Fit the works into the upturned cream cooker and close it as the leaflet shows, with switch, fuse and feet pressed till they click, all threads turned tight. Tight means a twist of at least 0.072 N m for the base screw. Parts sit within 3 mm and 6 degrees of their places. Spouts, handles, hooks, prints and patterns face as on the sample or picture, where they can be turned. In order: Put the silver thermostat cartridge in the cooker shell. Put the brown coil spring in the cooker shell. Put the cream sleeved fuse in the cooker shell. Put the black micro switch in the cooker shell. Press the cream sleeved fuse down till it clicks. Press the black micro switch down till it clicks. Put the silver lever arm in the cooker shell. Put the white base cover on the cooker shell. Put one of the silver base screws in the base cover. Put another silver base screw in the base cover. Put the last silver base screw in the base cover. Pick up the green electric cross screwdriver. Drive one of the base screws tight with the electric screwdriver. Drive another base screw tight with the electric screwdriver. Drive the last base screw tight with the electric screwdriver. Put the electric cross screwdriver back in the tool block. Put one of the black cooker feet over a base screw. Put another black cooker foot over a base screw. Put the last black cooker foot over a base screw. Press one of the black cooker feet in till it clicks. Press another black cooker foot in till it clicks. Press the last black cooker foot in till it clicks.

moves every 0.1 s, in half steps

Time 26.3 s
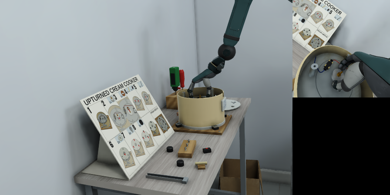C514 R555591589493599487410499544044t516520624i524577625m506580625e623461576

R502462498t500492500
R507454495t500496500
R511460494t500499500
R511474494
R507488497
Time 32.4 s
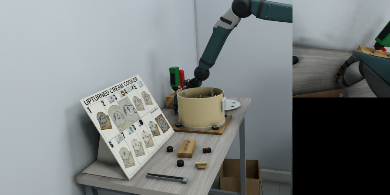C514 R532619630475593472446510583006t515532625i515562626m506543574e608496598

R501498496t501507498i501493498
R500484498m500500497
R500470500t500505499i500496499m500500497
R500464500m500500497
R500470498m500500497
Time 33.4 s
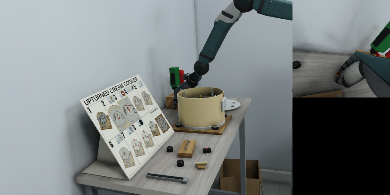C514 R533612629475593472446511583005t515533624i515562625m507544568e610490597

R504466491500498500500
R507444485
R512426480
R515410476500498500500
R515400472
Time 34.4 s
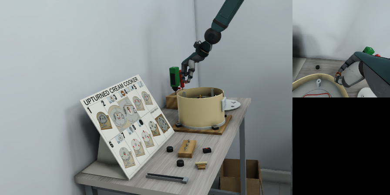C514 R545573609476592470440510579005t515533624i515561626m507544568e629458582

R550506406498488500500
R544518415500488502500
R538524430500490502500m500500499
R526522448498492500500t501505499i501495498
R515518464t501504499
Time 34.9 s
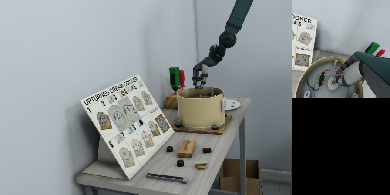C514 R555578591478592467433510574005t515533625i516561626m507544567e633453575

R508510481m500500501
hold
Ri500496499
hold
R498502500
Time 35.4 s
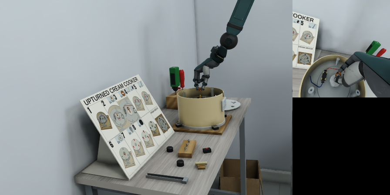C514 R556579589478592467433510573005t515533625i515562625m507544567e632453575

R498512500
R500524500
R500528502
R500524502
R500522500
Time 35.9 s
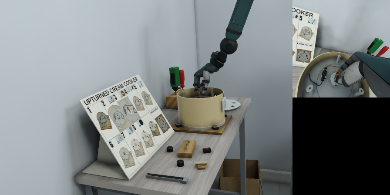C514 R556585589478592467433510573005t515533625i515562625m507544567e628457576

R500520500
R500520500
R500518500t500503499i500496499
R500510500t500501500i500499500
Rt500499500i500501500
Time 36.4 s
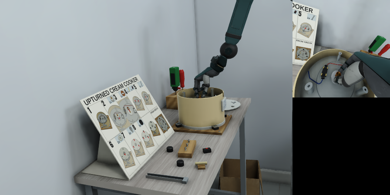C514 R556589589478592467433510573006t515532625i515562626m507544567e625460577

Rt500497500i500503500
Rt500495500i500505500
Rt500493500i500507500m500500502
Ri500504500m500501503
Rm500501503
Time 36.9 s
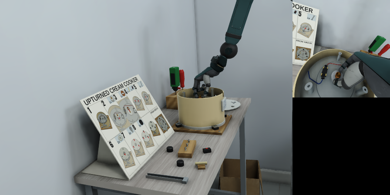C514 R556589589478592467433510573017t515525625i515569626m507544570e625460577

Rt500499500m500500502
Rm499500502
Rm499500502
Rm500500502
hold
Rm500500502
hold
R500498500m500499501
R500486500
R500472498500498500500t500495500i499505500
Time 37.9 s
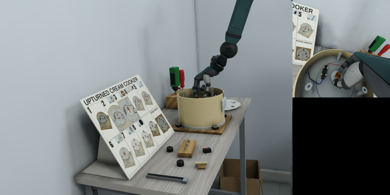C514 R556588589478592467433510573017t515525625i515569626m506543574e626459577

R500462490t500488500i499512500
R496460479500494500500i500511500
R491466460502490500500
R489474439500486502500
R484476420500482502500
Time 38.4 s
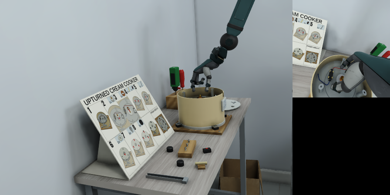C514 R554579581480592466428509568034t515513625i515581626m506543574e632453571

R483478405502478502500
R481488397501476504500
R481506395499476504500
R481524397500478502500
R480536399500478502500
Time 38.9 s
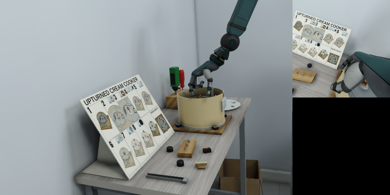C514 R550578555485592463415507552034t515513625i515581626m506543574e629454561

R482542401499480504500
R483546403499480504500
R485546406499480504500
R483546405499482504500
R483546403499482504500
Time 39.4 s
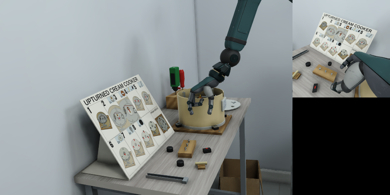C514 R545590530490591461406504535034t515513625i515581626m506543574e618464550

R483546403499482504500
R485546406499482504500
R485546408499484504500
R485546408497484504500
R484544410499484504500
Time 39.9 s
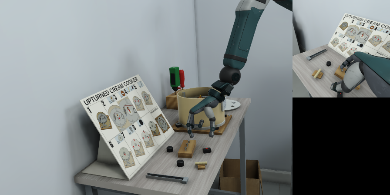C514 R541603504494591459402502519034t515513625i515581626m506543574e611478537

R485540418500486502500
R488534431498490502500
R493524450498494502500
R496514469500496502500
R497506485500498502500
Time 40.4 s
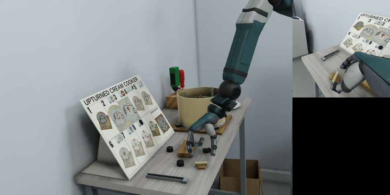C514 R538611488496591458400500510034t515513625i515581626m506543574e609488528

hold
hold
R502500500500500500500
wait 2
R494508499
R489516496
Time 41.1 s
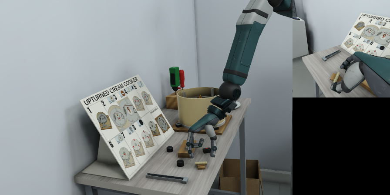C514 R537612487496590458400500509034t515513625i515581626m506543574e608490528

R491522496
R496522499
R500520502
R500518502
R500512500
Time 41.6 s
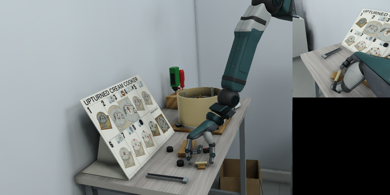C514 R536617487496591458400500509034t515513625i515581626m506543574e606495527

hold
hold
hold
Rt501508500i500495500
hold
Rt500507500i500495500
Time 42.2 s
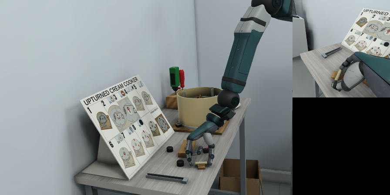C514 R536618487496590458400500509026t516519625i515577626m506543574e606495527

Rt500505500i500494500
Rt500504500i500494500
Rt500505500i500494500
Rt500503499i500496499
Rt500507498i501493498m500500498
Rt500511497i501489497m500500497
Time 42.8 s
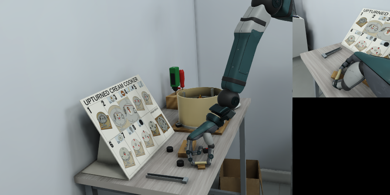C514 R536618487496590458400500509021t515522624i515572625m506543573e606495527

Rt501511498i501490498m500500497
R500492500t501511498m500500497
R500476500m500500497
R501460506m500500497
R503454517502502500500
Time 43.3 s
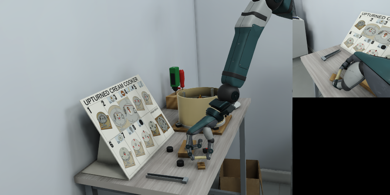C514 R536612488496591458400500509021t515522624i515572625m507543568e607491528

R504448535i501490498m500500497
R506446556504504499500
R509442573506506499500m500500497
R511438583506506499500
R511434585506508499500m500501498
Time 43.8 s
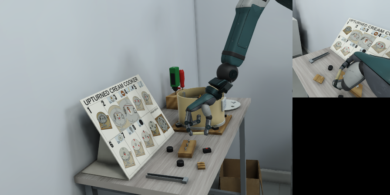C514 R538597506493592462401499515021t515522624i515572625m507543565e613476537

R510434587508508499500
R510436589509508498500
R511438592509510498500
R511444596507510497500
R510454600509510498500
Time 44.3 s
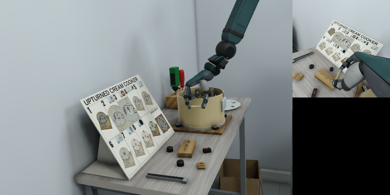C514 R541580530492595469403499523021t515522624i515572625m507544564e623460550

R511464604509512498500
R512476608509512498500
R512488612509512498500
R512496612509514496500
R512500610507514495500
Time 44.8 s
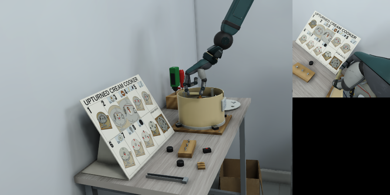C514 R545576559491597477406500535021t515522624i515572625m507544564e629454561

R512500608507514497500
R510506598507512497500
R509518581507510497500
R506526556505506497500
R503530529
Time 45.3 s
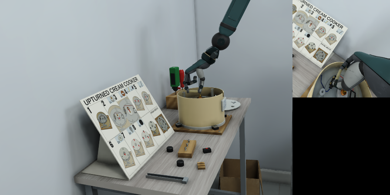C514 R547580579492598482410500543021t515522624i515572625m507544564e628456570

R502526513
hold
hold
hold
hold
R500512500
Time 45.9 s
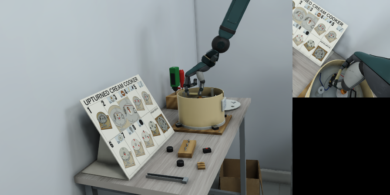C514 R547582580492598483410500543021t515522624i515572625m507544564e626458571

R502524498
R500528498
R500530500
R500524500
R500518500t501508499i501492499m500501499
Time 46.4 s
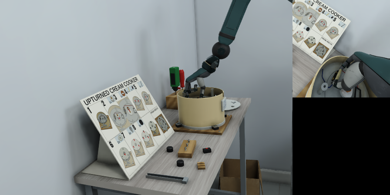C514 R547589580492598483410500543021t515522624i515572625m507544564e621462572

R500508500t500503500i500497500m500500499
Rt500499500i500501500m500499500
Rt500497500i500503500m500499501
Rt500495500i500505500
Rt500493500i500507500m500500505
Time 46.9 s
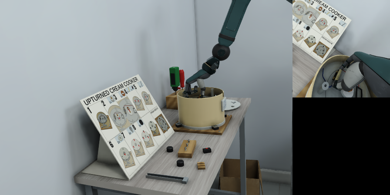C514 R547590580492598483410500543026t515519625i515575625m507544564e621462572

Ri500504500m500500506
Rt500497500m500500506
Rm500500506
hold
Rm500500503
